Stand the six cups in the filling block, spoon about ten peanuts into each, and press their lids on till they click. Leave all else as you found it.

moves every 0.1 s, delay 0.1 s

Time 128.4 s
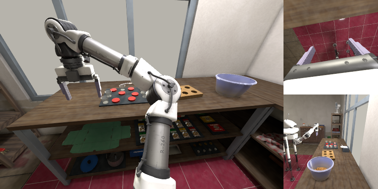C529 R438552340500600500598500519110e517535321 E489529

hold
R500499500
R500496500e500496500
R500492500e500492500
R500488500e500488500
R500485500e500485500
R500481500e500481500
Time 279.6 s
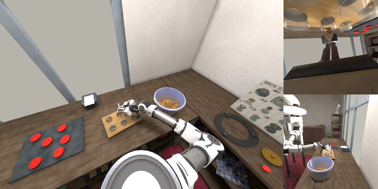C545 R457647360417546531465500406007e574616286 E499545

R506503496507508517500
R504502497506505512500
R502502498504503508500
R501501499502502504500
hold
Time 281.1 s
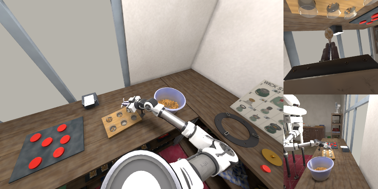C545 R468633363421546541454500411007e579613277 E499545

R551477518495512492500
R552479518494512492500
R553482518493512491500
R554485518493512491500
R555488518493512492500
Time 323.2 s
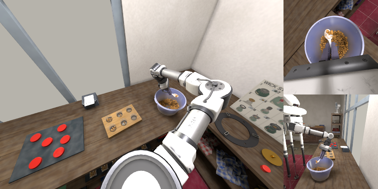C545 R556629384556582488478500402006e563561312 E499545

R500500500500500500500
hold
hold
R494500498
R486500496499501500500e494493504
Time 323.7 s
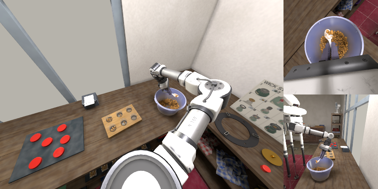C545 R556629384556582487478500402006e563561312 E499545

R476499494498501501500e488487508
R469499491497502502500
R460501488496502502500
R454501486495503502500e480491514
R451501485495503502500e477490516
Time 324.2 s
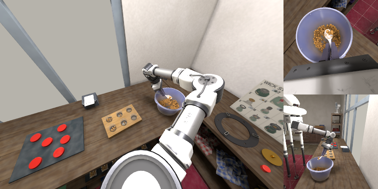C545 R540629379553583482475495403006e558558316 E499545

R450502485495503502500e478497516
R451504485494502502500e476498516
R451505485494503502500e473495516
R450505485495503502500
R450507484495503502500
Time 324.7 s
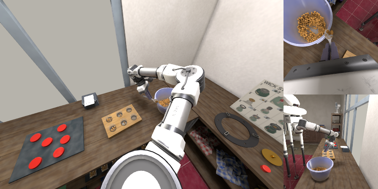C545 R514631371550582471470485406006e545554325 E499545

R450508485495503502500e472504515
R451508485495503502500e469500514
R451509485495502502500e469505514
R452511485494502502500e470512514
R452512485494503502500e469514513
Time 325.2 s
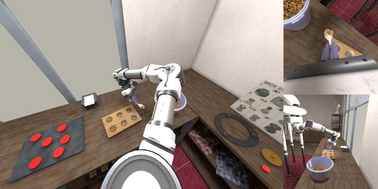C545 R488635363546580462467475409006e530557333 E499545

R452512485495503502500e464506511
R451513485495503502500e462507510
R452513485495502502500
R455515486495502502500
R459515487495502502500
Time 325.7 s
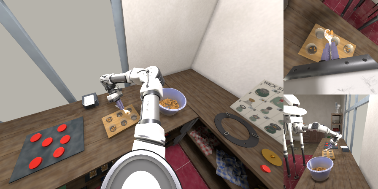C545 R462642355541577452464466413006e512563339 E499545

R470518488497502502500
R483520489499502503500
R498522490501501505500
R507520492503500507500
R509511495507500512500
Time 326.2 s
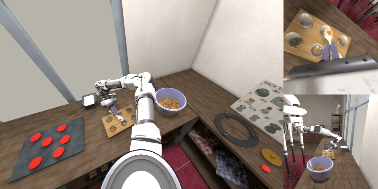C545 R452652349536578449464461415006e505571341 E499545

R506499497510500517500
R505492498512500522500
R506491498514500525500
R507492497515501526500
R508492496515501526500
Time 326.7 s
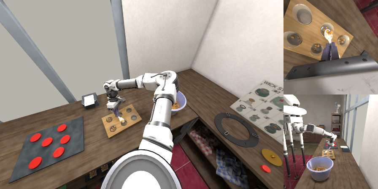C545 R456651347504594467477469408006e529566335 E499545

R509493495514500526500
R510494494514500526500
R511495494514500526500
R512496494514500526500
R512497494515500526500
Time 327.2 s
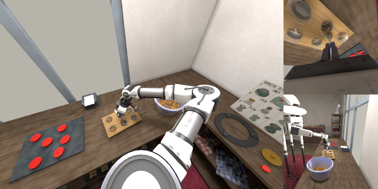C545 R461648344460591492488486402006e562569316 E499545

R512498494515500526500
R511499493514500526500
R511501493514500525500
R511503493514500525500
R511504493513500524500
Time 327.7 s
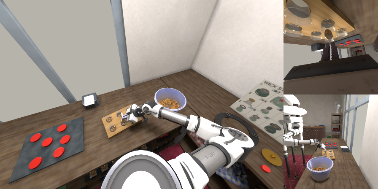C545 R467647341423562513489507401006e583594283 E499545

R509504495512499521500
R507503496510499517500
R505503497507499512500
R503502497505500508500
R501501498503500504500
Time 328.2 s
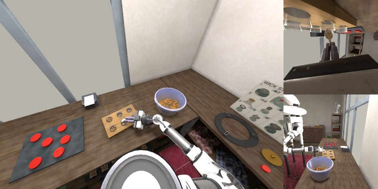C545 R471649338408532522485521403006e578624253 E499545

R501501500501500502500
hold
R500500500
hold
hold
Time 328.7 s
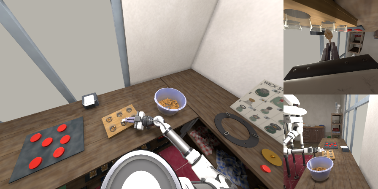C545 R471649338407529522484522404006e576628250 E499545

R499494501498500497500
R498486502496500493500
R498478505494500487500
R499476509492500483500
R502481518493499480500
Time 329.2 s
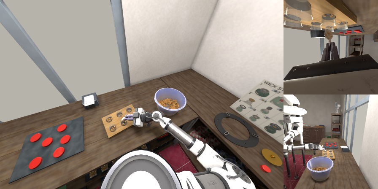C545 R471642340412542520487517402006e582616258 E499545

R507489528495498477500
R510495534496498475500
R512498536496498475500
R512501536497497475500
R513504536497497474500
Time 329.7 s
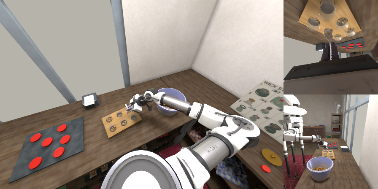C545 R475638355437577511497512401006e582581288 E499545

R513507536498497474500
R514509536499497474500
R514511536499496474500
R514513536500496474500
R513515535501495474500
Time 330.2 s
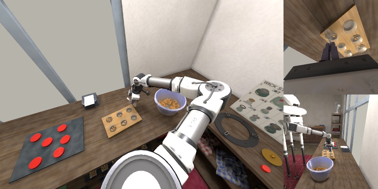C545 R482643374478597505508507401006e564562312 E499545

R514517534501495474500
R514519533501495474500
R514520533502495474500
R514521532503495474500
R513523531504494474500
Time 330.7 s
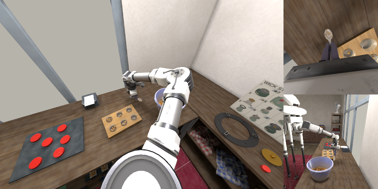C545 R489651393523597508520503402006e539559330 E499545

R512524530504494475500
R512524527504494477500
R511522520504496481500e470528510
R509521512503497486500e483530506
R508521506503498490500e490527504
